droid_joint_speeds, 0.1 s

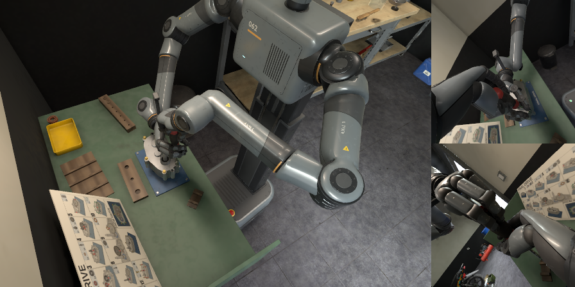R joints 17 49 -58 93 -14 44 140, 418 -6 1085, -49 87 1, 87 49 -1, 4, tips 17 37 123, 24 58 124, 6 57 125, -14 57 121. L joints 59 53 -63 126 78 -57 -5, 435 -31 1136, 0 1 -100, -7 100 1, 23, tips 19 -26 123, 25 -67 125, 6 -66 124, -13 -41 61. Torso joints 843. Base. Camera 698 392 1807, -42 -39 -82, -77 63 10

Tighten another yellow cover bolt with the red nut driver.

[-0.02, 0.01, 0.01, 0.04, -0.01, -0.02, -0.01, 0.96, 0.000, 0.000, 0.000, 0.000, 0.000, 0.000, 0.000, 0.000, 0.000, 0.000, 0.000, 0.000, 0.03, -0.14, 0.12, -0.27, 0.62, -0.29, -1.05, 0.74, 0.003, 0.012, 0.001, 0.000, -0.012, 0.003, 0.000, -0.010, 0.001, 0.000, 0.000, 0.000, 0.000, 0.000, 0.000, 0.00]
